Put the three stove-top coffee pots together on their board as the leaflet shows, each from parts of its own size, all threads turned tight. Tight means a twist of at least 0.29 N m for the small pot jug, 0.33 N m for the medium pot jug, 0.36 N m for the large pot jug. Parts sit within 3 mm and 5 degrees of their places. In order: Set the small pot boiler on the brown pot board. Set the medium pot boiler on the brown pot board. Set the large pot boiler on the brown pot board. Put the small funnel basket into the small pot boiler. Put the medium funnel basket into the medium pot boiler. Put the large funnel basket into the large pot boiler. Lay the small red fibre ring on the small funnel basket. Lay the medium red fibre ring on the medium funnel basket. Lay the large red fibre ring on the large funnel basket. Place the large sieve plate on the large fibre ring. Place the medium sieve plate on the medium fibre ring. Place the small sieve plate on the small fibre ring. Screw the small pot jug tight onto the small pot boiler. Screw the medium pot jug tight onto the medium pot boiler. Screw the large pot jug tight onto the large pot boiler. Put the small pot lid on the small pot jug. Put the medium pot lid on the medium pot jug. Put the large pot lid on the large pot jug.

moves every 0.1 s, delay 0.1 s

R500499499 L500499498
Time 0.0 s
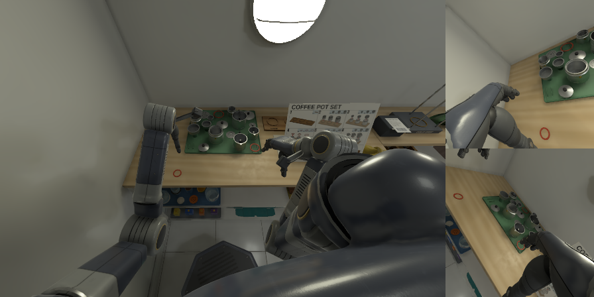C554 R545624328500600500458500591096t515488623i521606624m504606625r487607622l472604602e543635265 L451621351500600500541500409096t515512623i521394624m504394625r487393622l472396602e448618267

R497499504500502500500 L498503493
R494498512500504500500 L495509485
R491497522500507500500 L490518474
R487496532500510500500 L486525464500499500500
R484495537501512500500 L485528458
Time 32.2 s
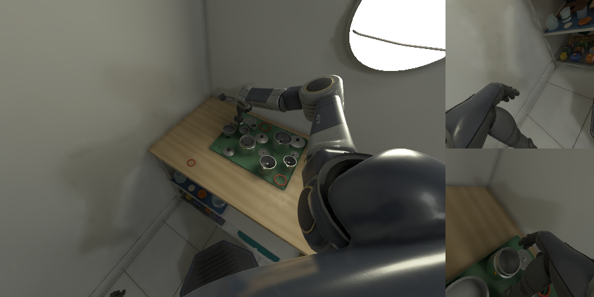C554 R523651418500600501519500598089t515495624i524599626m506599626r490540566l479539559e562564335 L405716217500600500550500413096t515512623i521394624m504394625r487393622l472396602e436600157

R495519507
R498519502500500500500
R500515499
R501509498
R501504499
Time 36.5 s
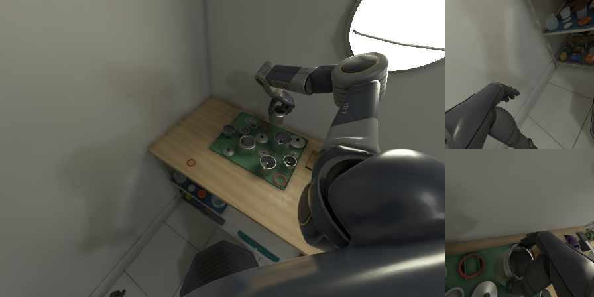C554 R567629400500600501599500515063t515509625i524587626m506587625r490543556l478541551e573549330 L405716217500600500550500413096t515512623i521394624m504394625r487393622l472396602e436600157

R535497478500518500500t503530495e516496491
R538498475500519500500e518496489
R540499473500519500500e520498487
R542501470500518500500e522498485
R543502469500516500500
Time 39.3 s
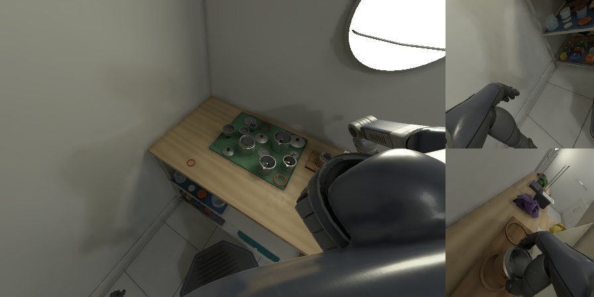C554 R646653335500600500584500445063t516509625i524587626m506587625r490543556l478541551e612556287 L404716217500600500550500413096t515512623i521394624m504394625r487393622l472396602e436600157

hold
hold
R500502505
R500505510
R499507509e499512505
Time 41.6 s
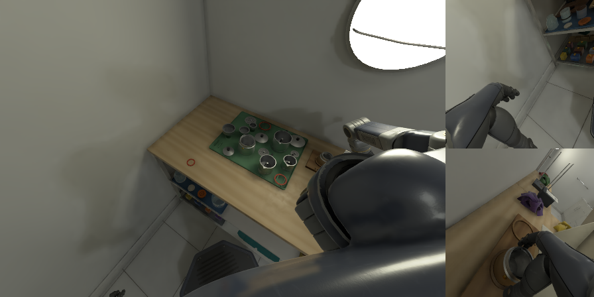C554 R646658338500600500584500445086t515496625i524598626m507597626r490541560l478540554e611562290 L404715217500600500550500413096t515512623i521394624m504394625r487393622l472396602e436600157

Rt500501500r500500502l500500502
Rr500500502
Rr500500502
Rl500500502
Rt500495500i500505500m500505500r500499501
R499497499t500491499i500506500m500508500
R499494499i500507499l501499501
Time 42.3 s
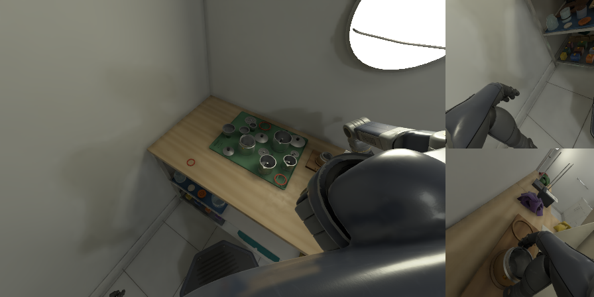C554 R646658338500600500584500445088t515496625i523598626m507598626r490541566l478540559e611562290 L404715217500600500550500413096t515512623i521394624m504394625r487393622l472396602e436600157

R499490500
R499488500
R498485500
R496482502
R490483506
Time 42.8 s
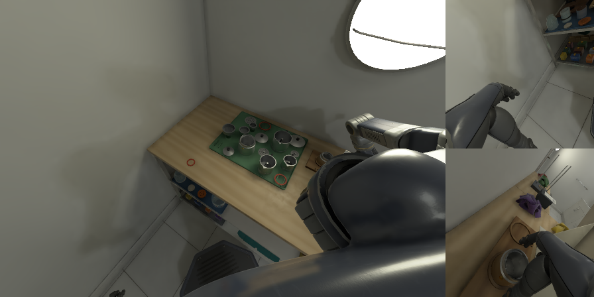C554 R646652338500600500584500445096t515488623i523605624m507605626r490540566l479539560e611559289 L404715217500600500550500413096t515512623i521394624m504394625r487393622l472396602e436600157

R485485509e497488507
R479487512
R476488515
R472490517
R469491518
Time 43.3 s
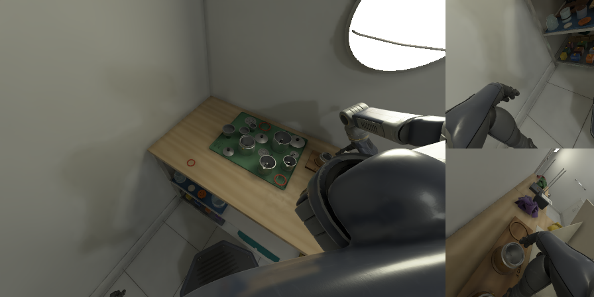C554 R637646344500600500584500445096t515488623i523605624m507605626r490540566l479539560e610554292 L404716217500600500550500413096t515512623i521394624m504394625r487393622l472396602e436600157

R466493518500499500500e491497518
R462494520e489496519
R459494520500499500500e487498522
R456495520500498500500e486500522
R454496520500498500500e484501523
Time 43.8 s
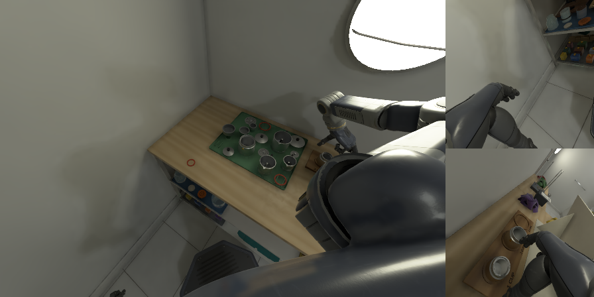C554 R618642355501600500584500446096t515488623i523605624m507605626r490540566l479539560e604553303 L404716217500600500550500413096t515512623i521394624m504394625r487393622l472396602e436600157

R452497519500497501500
R451498517500496501500
R451500515500496500500
R450500514500496500500e476504525
R450500512500495500500e475502523
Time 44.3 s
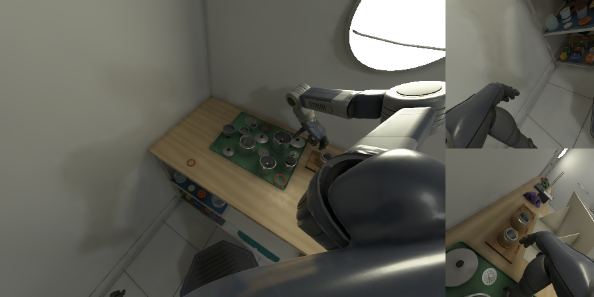C554 R592641365500600500587500451096t515488623i523605624m507605626r490540566l479539560e595555315 L404716217500600500550500413096t515512623i521394624m504394625r487393622l472396602e436600157

R450501511500494500500e474505522
R449502509500494501500e474508520
R449502507500493501500e474507518
R449503506500492500500e471506517
R449503505501492500500e469505517
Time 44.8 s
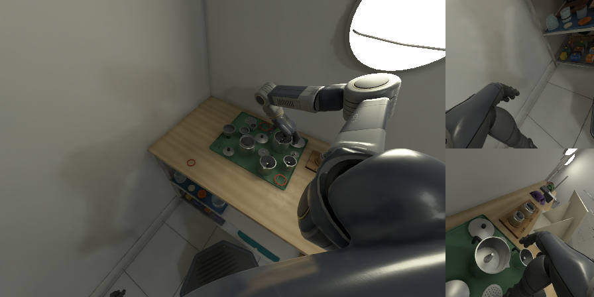C554 R564642371500600500592500462096t515488623i523605624m507605626r490540566l479539560e580558327 L405716217500600500550500414096t515512623i521394624m504394625r487393622l472396602e436601157

R450504503500491500500e469506514
R454505501500491501500e469506513
R459506499500492501500
R469506499500494500500
R479506499501495500500
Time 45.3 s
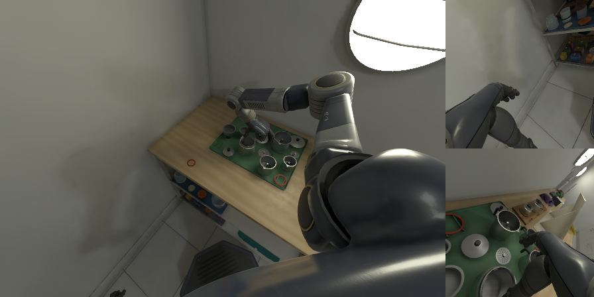C554 R537645373500600500597500477096t515488623i523605624m507605626r490540566l479539560e564562334 L405716217500600500550500413096t515512623i521394624m504394625r487393622l472396602e436600157

R490504499
hold
hold
hold
hold
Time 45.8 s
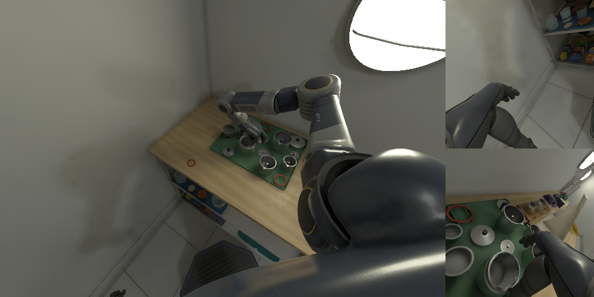C554 R532647373500600500598500481096t515488623i523605624m507605626r490540566l479539560e560563336 L405716217500600500550500413096t515512623i521394624m504394625r487393622l472396602e436601157

hold
R501500499
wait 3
R497508505
R494516511499500500500
R495519508
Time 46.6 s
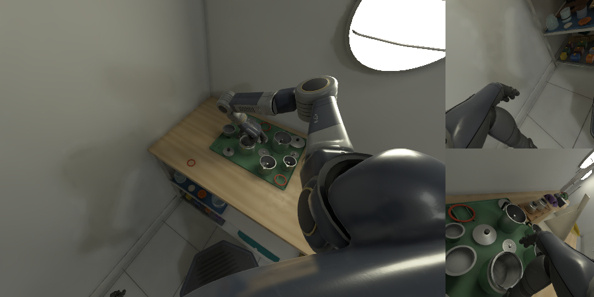C554 R531649375500600500598500481096t515488623i523605624m507605626r490540566l479539560e558565336 L405716217500600500550500413096t515512623i521394624m504394625r487393622l472396602e436601157

R498518502
R500515499
R501510499e496504500
R501505499
hold
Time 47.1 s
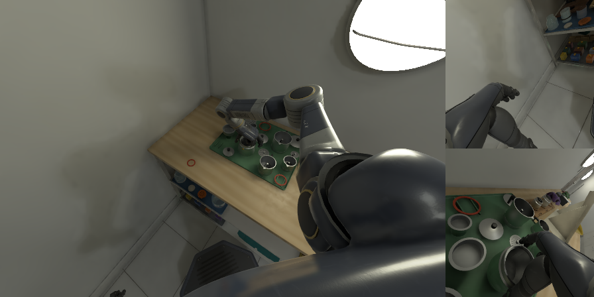C554 R530657376500600499598500481096t515488623i523605624m507605626r490540566l479539560e553571336 L405716217500600500550500413096t515512623i521394624m504394625r487393622l472396602e436600157

hold
hold
Rt500513502i500490501m500493500
Rt500516502i500486501m500489500
Rt500515501i500487501m500489500
Rt500498500i500490500m500489500
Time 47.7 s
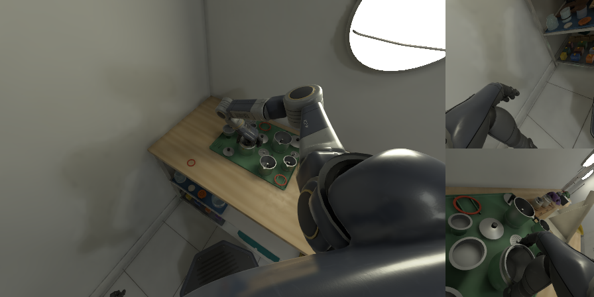C554 R530658376500600500598500481081t515499625i523594626m507597626r490540566l479539560e553570336 L405716217500600500550500413096t515512623i521394624m504394625r487393622l472396602e436600157

Rt500502500i500498500m500500499
Rt501516501i500494501m500496500r500501498l500501498
Rt502532500i499492501m500494500r500500497l501500497
Rt502532499i499487500m499488499l501500497
Ri499483500m499485498r500500497l501500497
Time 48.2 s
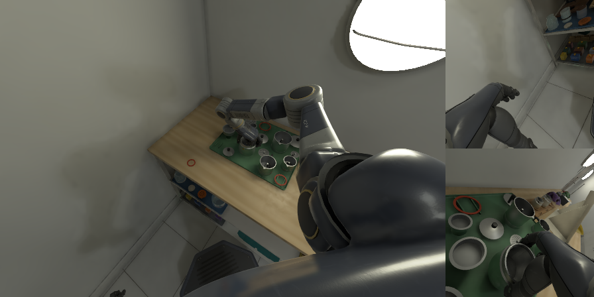C554 R530657376500600500598500481077t515502625i524594626m507594626r490540564l479539558e553570336 L405716217500600500550500413096t515512623i521394624m504394625r487393622l472396602e436600157

Rr500500497
Rt501529498m500486499r500500497l500500498
Rr500500497l500500498
hold
Rr500501497l500501498
Re505509497
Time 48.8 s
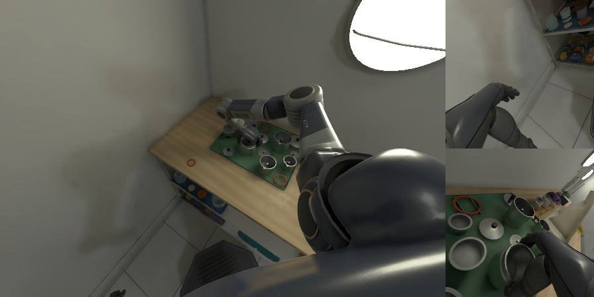C554 R530658376500600500598500481077t515501625i524593625m506593625r491540559l479539554e553570336 L405716217500600500550500413096t515512623i521394624m504394625r487393622l472396602e436600157

Re506516496
Rr499501499l500501498e506517495
hold
hold
Rt500529498r500501499l500501499
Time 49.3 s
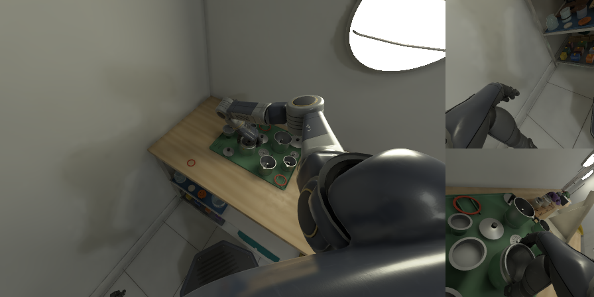C554 R530658376500600499598500481077t515501625i524593625m506593625r490541557l478541551e556577334 L405716217500600500550500413096t515512623i521394624m504394625r487393622l472396602e436601157

hold
hold
R500487499
R500473499
R501458499
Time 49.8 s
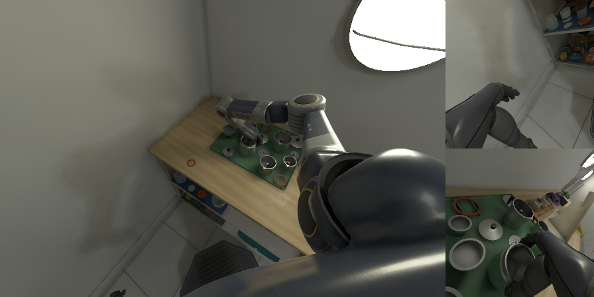C554 R530654376500600500598500481077t514501625i524593625m506593625r490542556l478542551e556576334 L405716217500600500550500413096t515512623i521394624m504394625r487393622l472396602e436601157

R504450499
R519456497500502500500
R535468495500504500500e531473492
R547479493500506500500e535472489
R553485491500506500500t502529499i498484501m501486499r500501500e536478484
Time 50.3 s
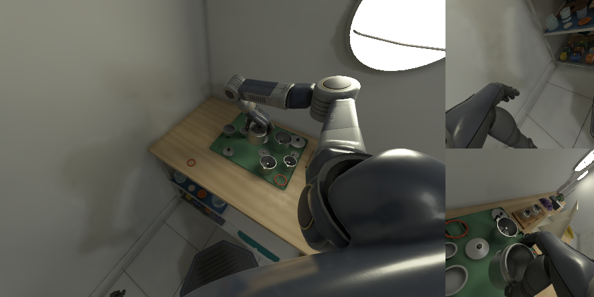C554 R541633375500600500597500477077t514501625i524593625m506593625r490542556l478542551e567563333 L405716217500600500550500413096t515512623i521394624m504394625r487393622l472396602e436600157

R554489490500506500500
R553490489500507500500
R553490487499507500500
R553492486499506500500e531491475
R552493485500506500500e528489474
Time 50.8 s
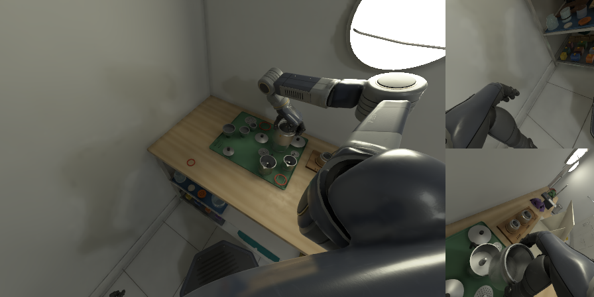C554 R570627369500600500594500465077t514501625i524593626m507593625r490543556l478542551e587555322 L405715217500600500550500414096t515512623i521394624m504394625r487393622l472396602e436600156

R552494483500507499500e525491474
R552495482500507499500t503530498i498484500m500487499e524494472
R552494481500506500500e522492471
R551495479500506500500
R550496478500507499500
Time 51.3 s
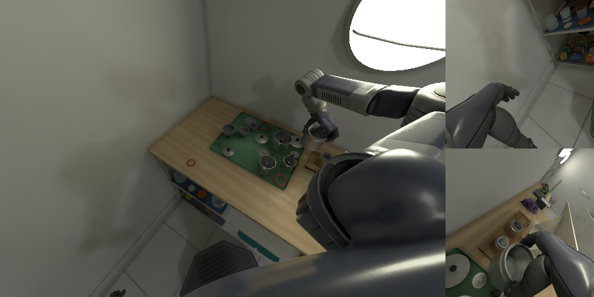C554 R599625360499600500589500454077t515501625i523593626m507593625r490543556l478542550e601551307 L404716217500600500550500413096t515512623i521394624m504394625r487393622l472396602e436600157

R549497477500507499500
R549499476500507500500e513495473
R549500475500507500500
R548500474500506499500
R547502472501506499500
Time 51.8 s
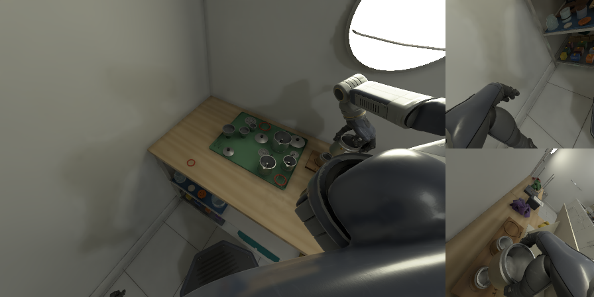C554 R626625348500600499582500443077t516501625i523593626m506593625r490543556l478542550e610549291 L404716217500600500550500413096t515512623i521394624m504394625r487393622l472396602e436600157

R546503471501507500500e508502476
R545505470500507500500e506503481
R544507470500506499500e505504483
R543510469500506499500e504506483
R542512469500506500500t500529498e504511488
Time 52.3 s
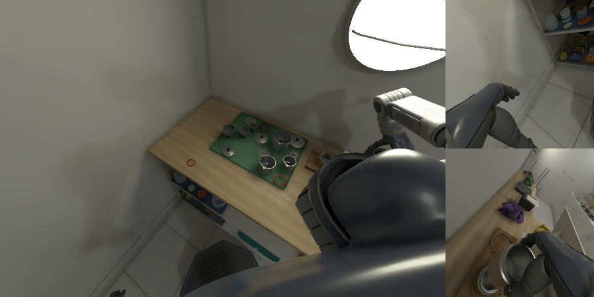C554 R652629332500600500575500433077t516501625i523593626m506593625r490543556l478542550e614551279 L404716217500600500550500413096t515512623i521394624m504394625r487393622l472396602e436601157

R540517469500506500500e503514490
R537522470500506499500e502518493
R529527475500505499500e500522497
R521529480500503499500e500520501
R512526489
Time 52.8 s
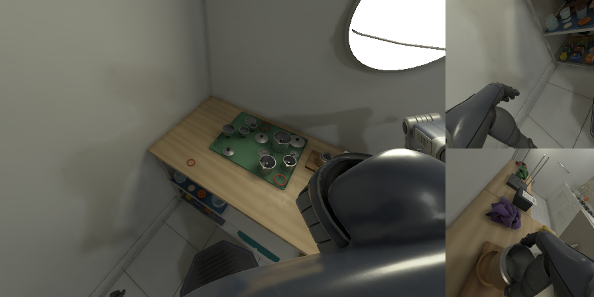C554 R672641317499600500567500426077t515501625i523593626m506593625r490543556l478542550e615560275 L404716217500600500550500413096t515512623i521394624m504394625r487393622l472396602e436600157

R505520495500501499500
R500511499
hold
hold
hold
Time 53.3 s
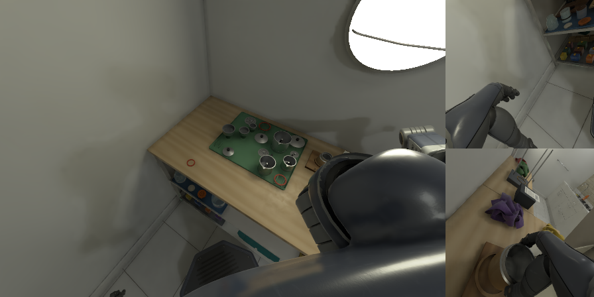C554 R674649314500600500566500425077t514501625i523593626m506593625r490543556l478542550e614566276 L404716217500600500550500413096t515512623i521394624m504394625r487393622l472396602e436600157

R499499499
hold
R500500503
R500503508
R500506509
R500507506
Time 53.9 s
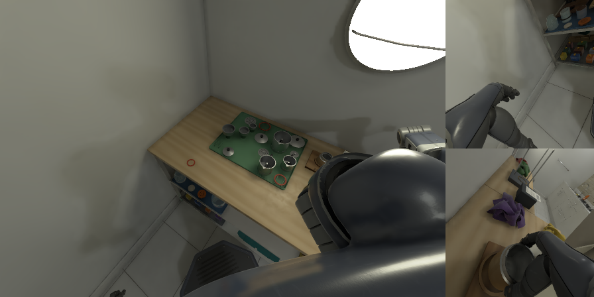C554 R675651317500600500566500425077t514501625i523593626m506593625r490543556l478542550e614568278 L404716217500600500550500413096t515512623i521394624m504394625r487393622l472396602e436600157

R500507503
R499506501
R499504500
R499503499
R499502499
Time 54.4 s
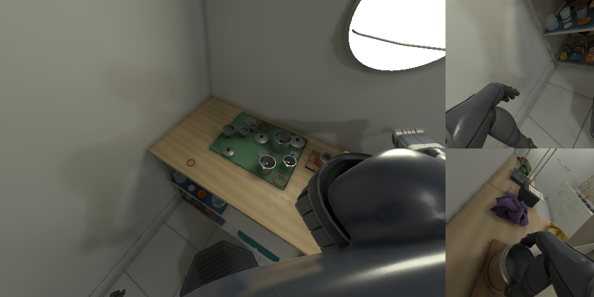C554 R675655318500600500566500425077t514501625i523593626m506593625r490543556l478542550e612571282 L404716217500600500550500413096t515512623i521394624m504394625r487393622l472396602e436600157

hold
Rt502530499
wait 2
R500500500t501515501i499492501m500493500
Rt500500499i500501500m500500501
Rt500499500i500502500m500502500
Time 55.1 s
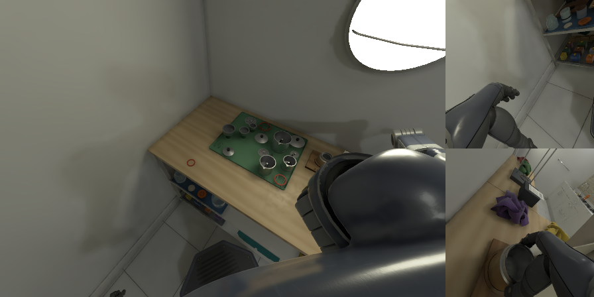C554 R675655318500600500566500425078t514500625i523593626m506593625r490543556l478542550e612572282 L404716217500600500550500413096t515512623i521394624m504394625r487393622l472396602e436600157

Rt500498500i500503500m500503500
Rt500497500i500503500m500504499
Rt500493500i500507500m500508500r500499502l500499501
Rt501492499i500504500m500508500r500498504l501498505
Ri500505499r500499503l500499504
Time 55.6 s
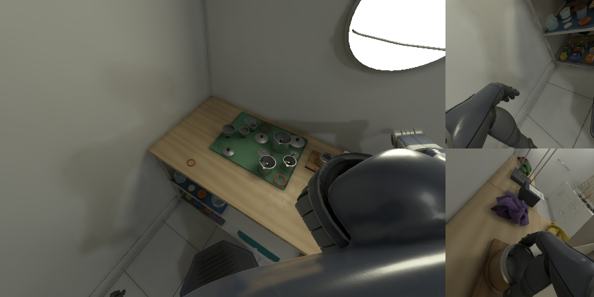C554 R675656318500600500566500425092t514493624i523601626m506600625r490542557l478541551e612572282 L404716217500600500550500413096t515512623i521394624m504394625r487393622l472396602e436600157

Rr500499506l501498504
Rl500499504
Rr500499505l501499504
Rr500500502
Rr500500502l500500502
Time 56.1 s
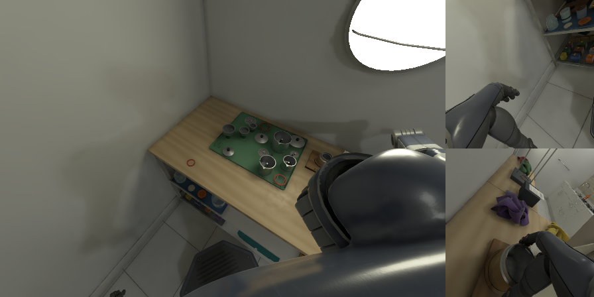C554 R675656318500600500566500425096t515490623i523604625m506604625r490540564l479539558e612572282 L404716217500600500550500413096t515512623i521394624m504394625r487393622l472396602e436600157

Rl500500501
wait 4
R499494499
R499486499
R499481499
R499481499
